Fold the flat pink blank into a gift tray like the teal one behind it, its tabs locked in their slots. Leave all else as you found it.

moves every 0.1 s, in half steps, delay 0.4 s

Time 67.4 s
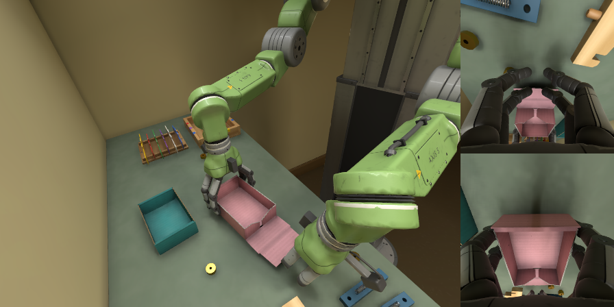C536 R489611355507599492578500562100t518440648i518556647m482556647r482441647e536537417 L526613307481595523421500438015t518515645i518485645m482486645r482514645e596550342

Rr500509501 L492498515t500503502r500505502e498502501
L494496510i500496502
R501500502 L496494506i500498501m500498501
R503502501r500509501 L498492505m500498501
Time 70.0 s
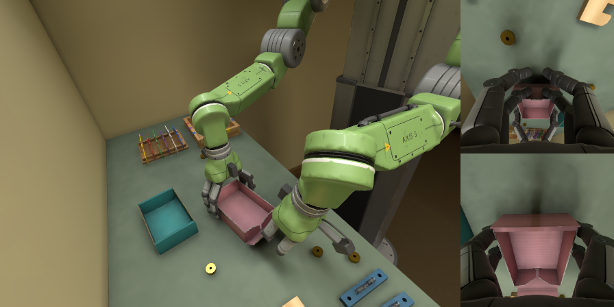C536 R489616355507599492578500562101t518439647i518556647m482556647r482441647e535538416 L517606318481595524421499438015t518516647i518485646m482484646r482516647e596550343

L481510528
L485512523
L486514521
L489512517m500499500
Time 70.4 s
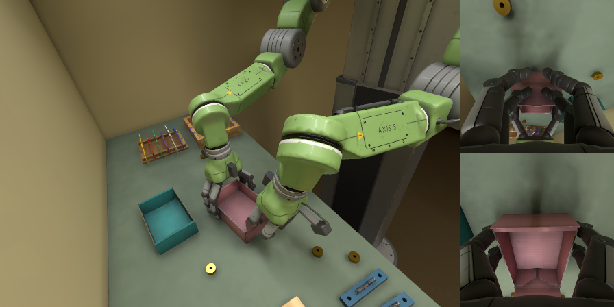C536 R489616355507599492578500562101t518439647i518556647m482556647r482440647e535538416 L511605326481595524421499438015t518516647i518485646m482485646r482516647e594549343

L493508513
hold
Lm500499501
hold
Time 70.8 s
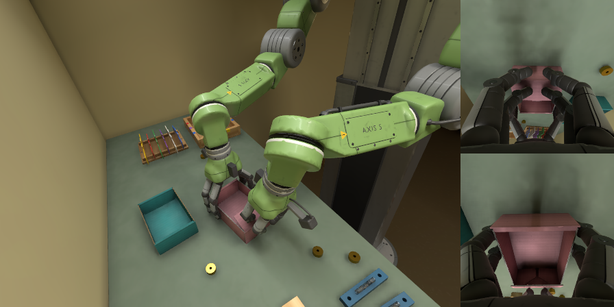C536 R488616355507599492578500562101t518439647i518556647m482556647r482440647e535538416 L508607330481595524421499438015t518516647i518485646m482485646r482515646e592549343

Rt500501501i500495501
Rt500506501i500487501m500487501r500517501 L499504503498500496500
Rt500513502i500478501m500478501r500526501 L496508506495500496500
Ri500477500m500477500r500527500 L495512507490500494500
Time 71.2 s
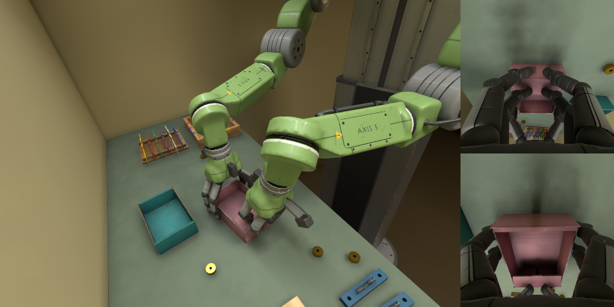C536 R488616355507599492578500562101t518439647i518556647m482556647r482440647e535538416 L507608331481595524421499438015t518516647i518485646m482485646r482515646e591549343

L496514506486500491500
L498516505485500488500m500498501
L500518504485500488500
Rr500527501 L501520502485500488500
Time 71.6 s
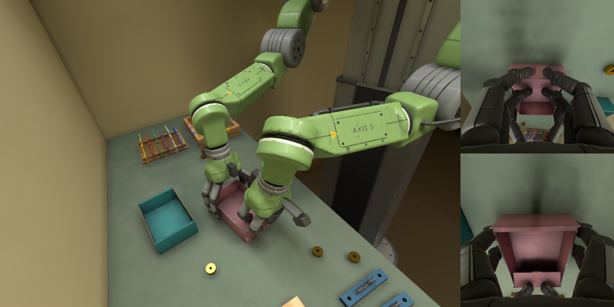C536 R488616355507599492578500562098t518441648i518555647m482555647r482441647e535538416 L506609332483596522421500438015t518516647i518485646m482485647r482515647e590549343

L501518502485500488500
L501516502485500488500
L503514501483500489500m500499500
L502512499483500489500
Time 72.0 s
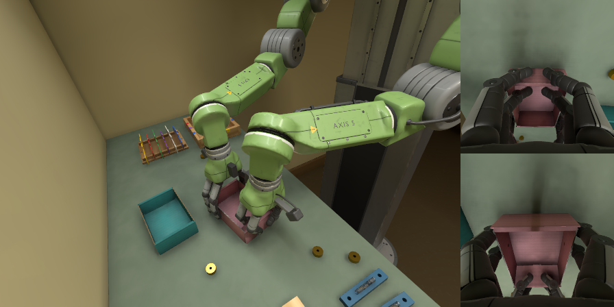C536 R488616355507599492578500562098t518441648i518555647m482555647r482441646e535538416 L506613333491599512421500438015t518516647i518485646m482485647r482515647e587549343

L504508498485500488500
L506504495486502489500
L509502491489502492500
L512500489493500495500
